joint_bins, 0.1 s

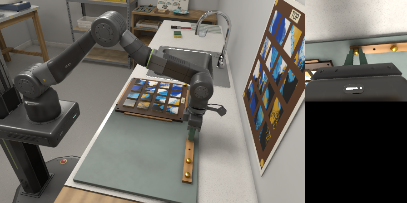R joints 1 61 44 0 75 1, 746 -73 47, -1 0 -100, -3 -100 0, 16. Torso joints 487. Base. Camera 676 -714 642, -11 81 -58, 98 17 5

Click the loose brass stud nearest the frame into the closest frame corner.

126 125 129 128 130 130 18 128 128 128 128
